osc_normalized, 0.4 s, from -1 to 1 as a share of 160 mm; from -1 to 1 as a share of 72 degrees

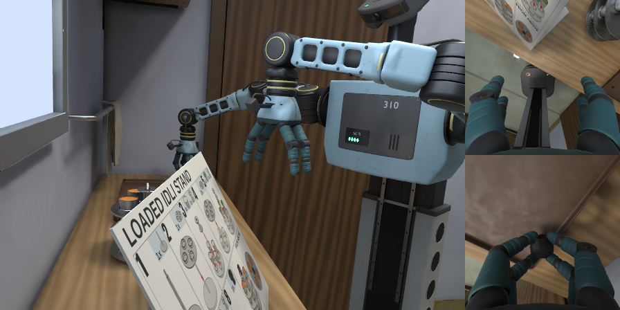R 132 -749 48, 1 0 -100, 6 -100 0, 11, tips 19 -14 129, 19 14 129, -19 12 129, -19 -13 129. L 408 -58 246, 0 0 -100, 0 -100 0, 112, tips 19 66 131, 19 -66 131, -19 -66 131, -19 66 131. Base. Camera 1002 455 386, -67 -72 -17, -74 67 7

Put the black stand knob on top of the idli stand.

[0.373, 0.230, 0.211, -0.002, 0.001, 0.138, 1.00, 0.000, 0.000, 0.000, 0.000, 0.000, 0.000, 0.000, 0.000, 0.000, 0.000, 0.000, 0.000, 0.000, 0.000, 0.000, 0.000, 0.000, 0.000, -1.00, 0.000, 0.000, 0.000, 0.000, 0.000, 0.000, 0.000, 0.000, 0.000, 0.000, 0.000, 0.000, 0.000, 0.000, 0.000]
